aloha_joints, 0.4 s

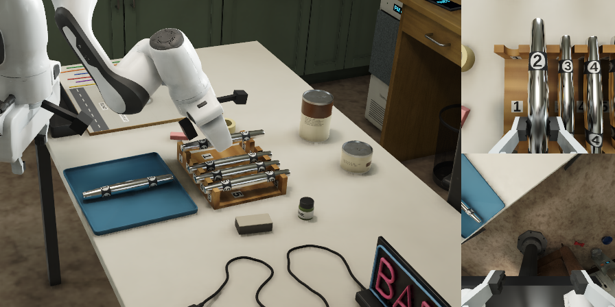R joints 24 10 3 117 -1 53 28, 576 -95 258, 0 0 -100, 0 -100 0, 80. L joints 10 49 -9 90 -21 24 58, 813 335 74, 34 23 -91, 56 -83 0, 24. Camera 1062 -1130 924, -12 85 -51, 98 17 5
[0.176, 0.859, -0.155, 1.572, -0.372, 0.413, 1.004, 0.30, 0.423, 0.173, 0.053, 2.042, -0.011, 0.927, 0.483, 1.00]

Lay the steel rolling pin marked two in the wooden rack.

[0.153, 0.848, -0.120, 1.587, -0.406, 0.421, 1.023, 0.00, 0.424, 0.174, 0.054, 2.042, -0.011, 0.927, 0.483, 1.00]
